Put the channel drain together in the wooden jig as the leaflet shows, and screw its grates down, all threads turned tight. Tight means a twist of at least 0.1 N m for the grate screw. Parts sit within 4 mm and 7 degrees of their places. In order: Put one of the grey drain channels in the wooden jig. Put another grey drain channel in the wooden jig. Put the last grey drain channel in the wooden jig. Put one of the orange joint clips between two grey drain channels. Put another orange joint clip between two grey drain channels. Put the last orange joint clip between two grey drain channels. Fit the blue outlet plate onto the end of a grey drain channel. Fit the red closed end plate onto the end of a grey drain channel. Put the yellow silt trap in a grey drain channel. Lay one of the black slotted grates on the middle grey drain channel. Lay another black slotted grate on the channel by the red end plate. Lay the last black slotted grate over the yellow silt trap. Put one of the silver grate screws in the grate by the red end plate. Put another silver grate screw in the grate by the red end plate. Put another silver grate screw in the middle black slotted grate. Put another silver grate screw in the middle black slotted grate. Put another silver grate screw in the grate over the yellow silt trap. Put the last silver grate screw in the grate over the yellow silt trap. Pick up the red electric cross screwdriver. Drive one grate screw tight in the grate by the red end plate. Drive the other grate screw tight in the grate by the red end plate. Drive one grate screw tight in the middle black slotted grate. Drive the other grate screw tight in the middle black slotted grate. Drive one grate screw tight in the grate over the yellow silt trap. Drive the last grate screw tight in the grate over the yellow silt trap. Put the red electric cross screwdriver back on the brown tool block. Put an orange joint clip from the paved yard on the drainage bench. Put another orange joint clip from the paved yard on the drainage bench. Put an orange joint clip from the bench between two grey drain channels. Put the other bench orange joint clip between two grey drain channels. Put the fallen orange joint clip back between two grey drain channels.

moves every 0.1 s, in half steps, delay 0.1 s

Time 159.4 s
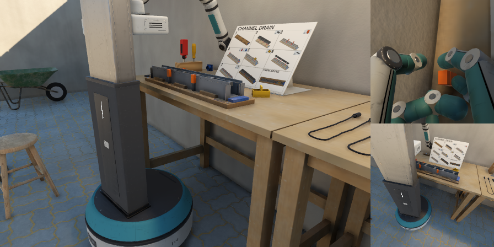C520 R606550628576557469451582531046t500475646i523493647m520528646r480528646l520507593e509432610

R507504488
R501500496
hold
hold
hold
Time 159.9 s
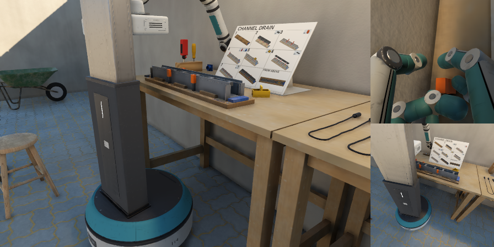C520 R608551627576557469451582531046t500475646i523493647m520528646r480528646l520507593e511434609

hold
Rm497497501r502496501
hold
Rm497497501r502496501
Rm498496501r503497501
Rm498496501r503497501
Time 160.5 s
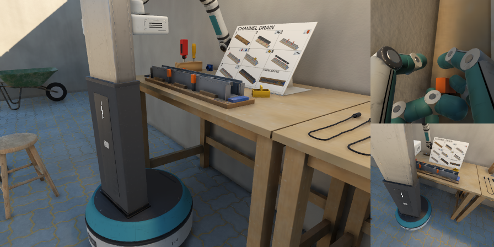C520 R608551627576557469451582531041t500475646i523493647m518525647r482525648l520507593e511434609

Rm497496500r503496500
Rm496495499r504495499
Rm496494498r504494498
hold
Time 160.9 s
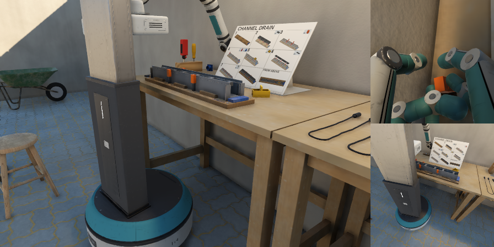C520 R608551627576557469451582531035t500476646i523493647m515521648r485521648l520507593e511434609

Rm495495498r504495498
Rm494496498r505496498
Rm493497498r506497499
R498496500m492498498r507498499
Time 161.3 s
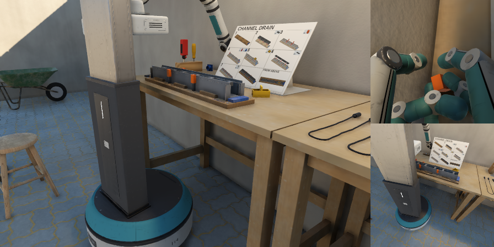C520 R608551627576557469451582531028t500476646i523493647m513516647r486516647l520507593e511434609

R489488507m491499498r509500499
R480480518m491500498r509500498
R469474531
R460474539
